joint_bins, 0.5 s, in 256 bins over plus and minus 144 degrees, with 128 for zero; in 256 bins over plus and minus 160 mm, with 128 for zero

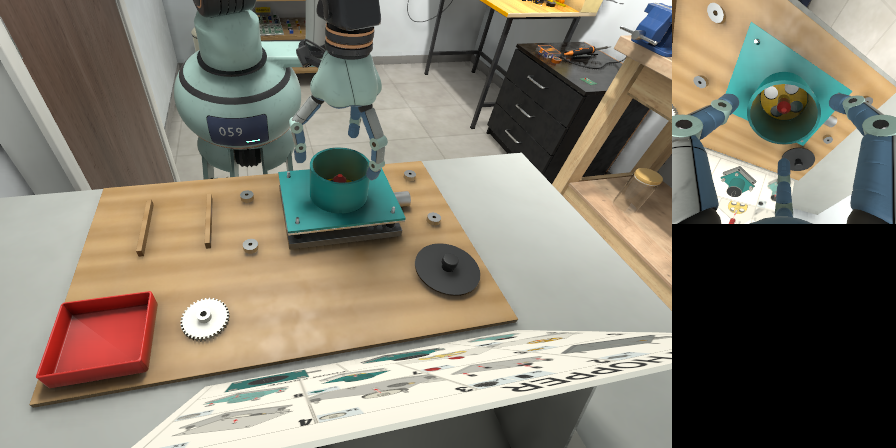R joints -23 20 101 -4 52 -68, 438 192 141, 1 1 -100, -7 100 1, 111, tips 0 -64 146, 55 32 146, -55 32 146. Torso joints 273. Base. Camera 915 94 470, -69 14 -71, 15 99 5

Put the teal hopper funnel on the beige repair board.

128 131 130 128 124 128 201 128 128 128 128 128 128 128 128 128 128 128 128 128
